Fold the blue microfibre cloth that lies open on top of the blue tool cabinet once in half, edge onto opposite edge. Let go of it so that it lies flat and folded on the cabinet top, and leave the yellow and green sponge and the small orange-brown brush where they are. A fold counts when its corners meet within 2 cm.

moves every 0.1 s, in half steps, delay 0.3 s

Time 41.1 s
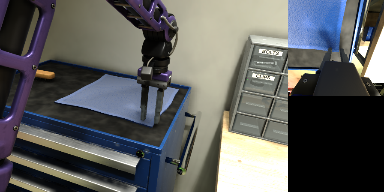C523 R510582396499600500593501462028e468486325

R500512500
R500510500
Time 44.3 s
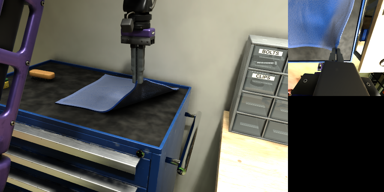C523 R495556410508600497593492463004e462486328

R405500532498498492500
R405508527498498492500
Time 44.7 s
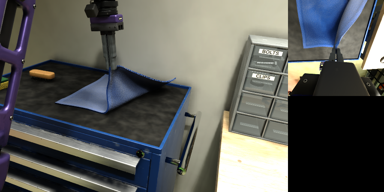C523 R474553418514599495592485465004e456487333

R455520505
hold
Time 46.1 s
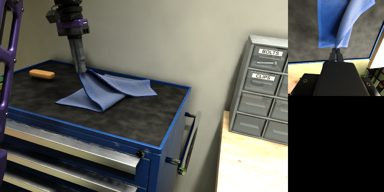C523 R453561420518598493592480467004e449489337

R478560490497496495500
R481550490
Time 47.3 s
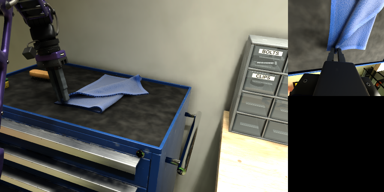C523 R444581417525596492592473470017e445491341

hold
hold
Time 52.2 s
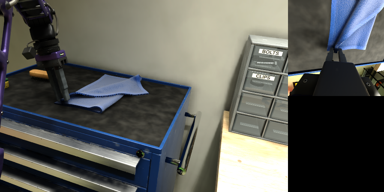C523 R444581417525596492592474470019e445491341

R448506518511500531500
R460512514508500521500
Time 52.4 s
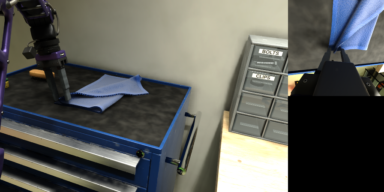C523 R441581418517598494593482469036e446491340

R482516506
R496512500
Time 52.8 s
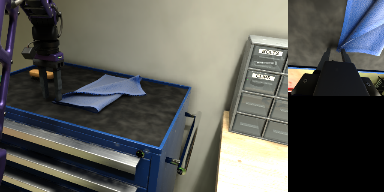C523 R433584421502600500595498468036e448490339

R518438508500506500500
R543432519502514499500
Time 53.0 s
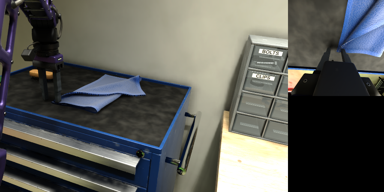C523 R433584421502600500595498468037e448490340

R571446531502524499500
R587466538502528499500
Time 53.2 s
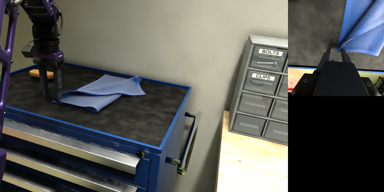C523 R435578422502600500594498467036e448490338

R590480540502528496497
R591488542502530496500
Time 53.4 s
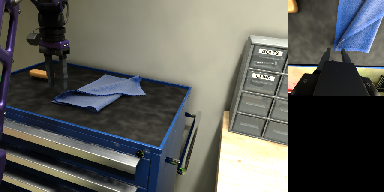C523 R442571425502600500591498458036e450490339

R594494543503530498500
R592498544503528498500
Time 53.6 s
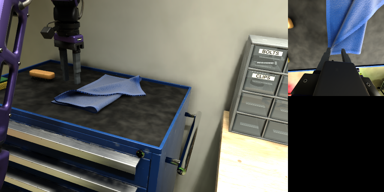C523 R452569430503600501586498449034e452492342

R594500543502528496496
R593506541502530496500
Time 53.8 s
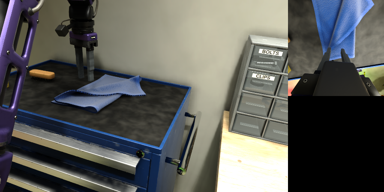C523 R463568435504600501579498439033e455495346

R591510542505530497500
R591516542505528497500
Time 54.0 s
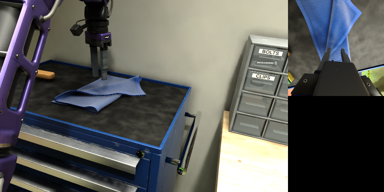C523 R473568439505600501572497431029e458499351

R589520541505528497500
R583532540503526498500
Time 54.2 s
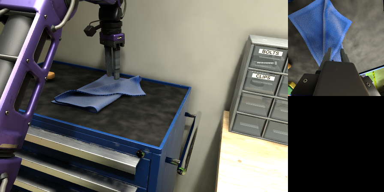C523 R484569444506600502563498422029e462504356

R576540535503522498500
R554546526503514498500
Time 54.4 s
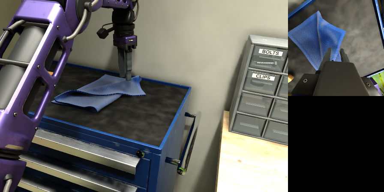C523 R494571449507600503554499416029e466510361

R532546516
R513530506
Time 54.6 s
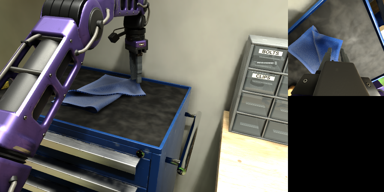C523 R502576452508600503547499412029e470518367

hold
hold
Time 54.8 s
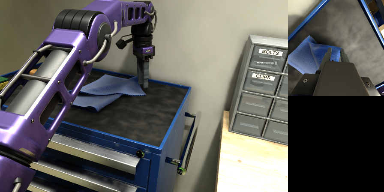C523 R506581454508600504544500410029e472522369

R498500501
hold
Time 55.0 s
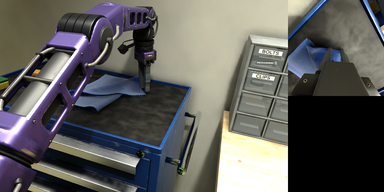C523 R507582454509600504545500410029e473522369

R495494491499506505500
R491488480496514509500
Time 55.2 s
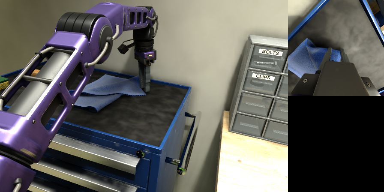C523 R507582455509600504545500411029e472522369

R490498478495516512500
R492516482495514512500
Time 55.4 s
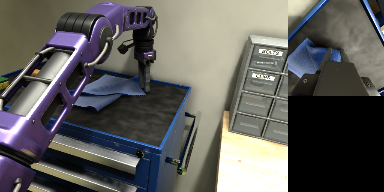C523 R506582454507600503543500410029e473522368

R497516490497508506500
R498506497
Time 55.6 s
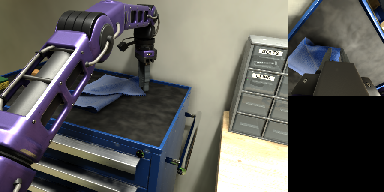C523 R505581451503600501537500407029e473521367

hold
hold
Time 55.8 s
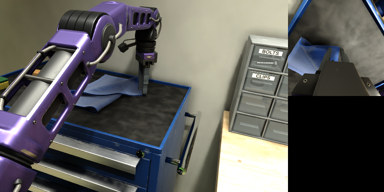C523 R504583450500600500534500406029e474521367

hold
R500502500501500502500
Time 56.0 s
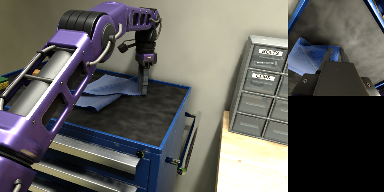C523 R504584450500600500534500406029e474521367

R500506500504500502500
R502508499
R500510500
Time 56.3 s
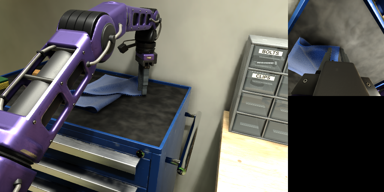C523 R504584450500600500534500406029e474521367

R501512502500500500497
R500500500
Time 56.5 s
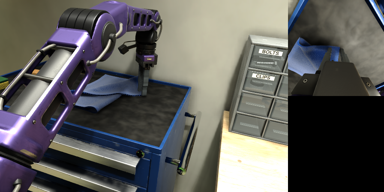C523 R504585450499600501534502406029e474520366

R500500500500500500490
R500502500500500500505
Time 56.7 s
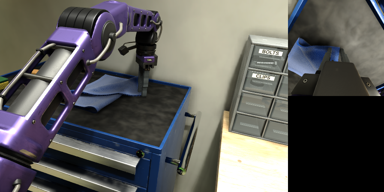C523 R504585450499600502534502406028e474520366

R500502500500500500510
R500502500
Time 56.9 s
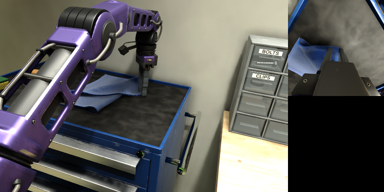C523 R504585450499600502534502406018e474519366

hold
R502502499500500500490
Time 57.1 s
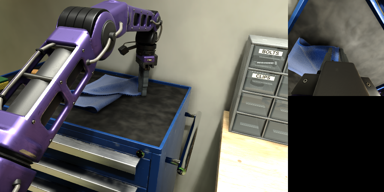C523 R504585450499600502534502406029e474519366

R500502500500502500490
R499504503498502501496
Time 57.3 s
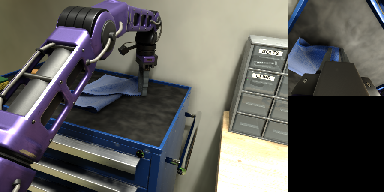C523 R504585450499600502534502406028e474519366

R497504506498500501492
R497504506500500500493
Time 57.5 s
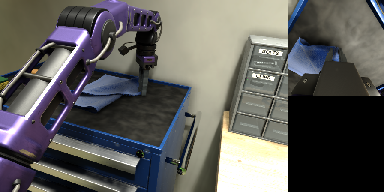C523 R504585450499600502534503406019e474519366

R497504506
R498504508499498498493
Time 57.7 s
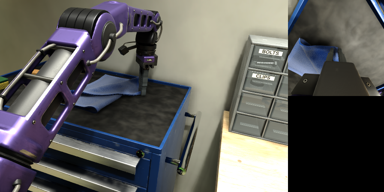C523 R504585451499600502533502406011e474521367

R498504508
R497504506500500500500
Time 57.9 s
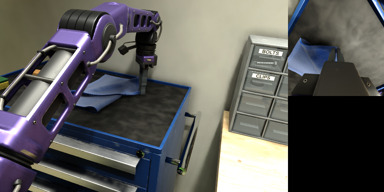C523 R504585451499600502533502406007e474521367

R499504505
R498504504
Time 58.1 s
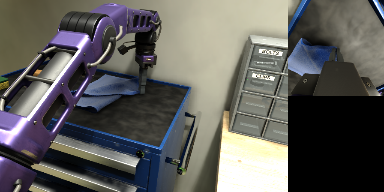C523 R504585452500600502534502406004e474522368

hold
hold
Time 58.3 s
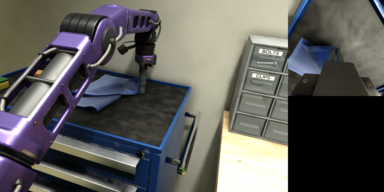C523 R504585452499600502534502406004e474523368

R495474499502492496500
R490442494507482492500
R487428494511476487500
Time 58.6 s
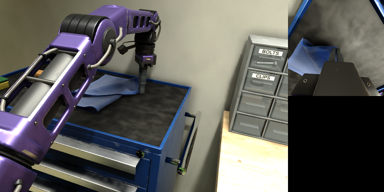C523 R504585453499600502533502406004e474523368

R487432498512472484500
R481438507511470482500
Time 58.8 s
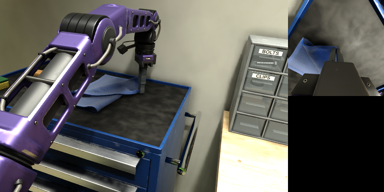C523 R503581452501600503537503407004e472518366

R477440516511470482500
R471448526508472482500
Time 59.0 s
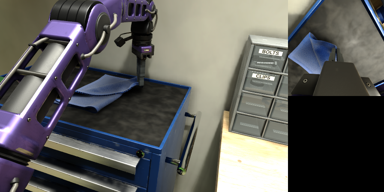C523 R501573452506599508547505412004e469512362

R469454534508472482500
R462464543508472482500
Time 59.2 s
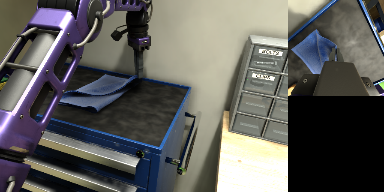C523 R499567453512598514557505418004e466508359

R460472546509472479500
R456488548508472477500
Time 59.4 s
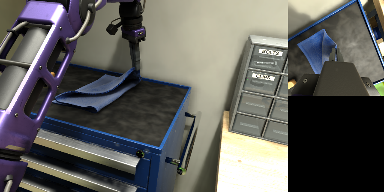C523 R496561456517597518565503424004e463507359

R456496548506474478500
R453506550504480484500
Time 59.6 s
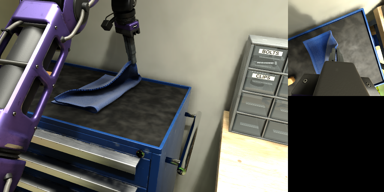C523 R492557461522595523573500432004e460508360

R454514548503486489500
R470510529
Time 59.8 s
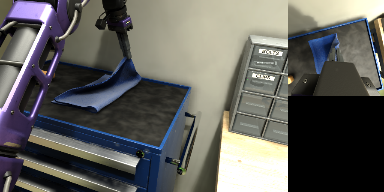C523 R487556466527592528580495440004e456509362

hold
hold
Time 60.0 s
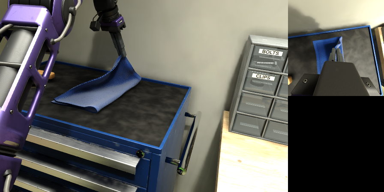C523 R481557472530590531583491445004e454513366

hold
hold
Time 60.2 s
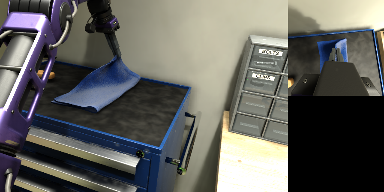C523 R479558474531590532584490447004e453514367

hold
hold
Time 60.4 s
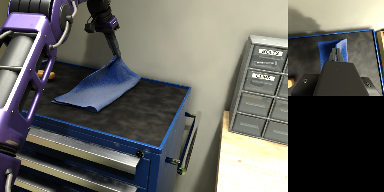C523 R479558474531590532584491447004e453514366

hold
hold
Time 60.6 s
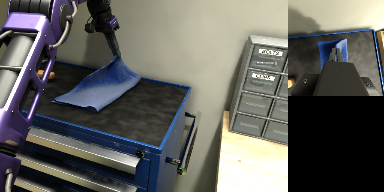C523 R479558474530590532584491446004e453514366

hold
R479506524503494494500
R462518545508490486500
R466546550506488483500
R485566541503486482500
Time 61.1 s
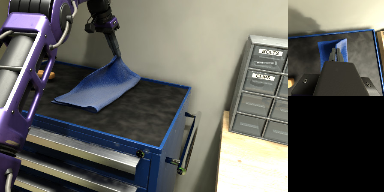C523 R479558474531589533584490447004e452515368

R489574537502486483500
R486568531503488482500
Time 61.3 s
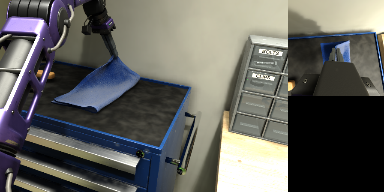C523 R474561480535586536586487450004e449519370

R484554528505494488500
R482542522501496495500
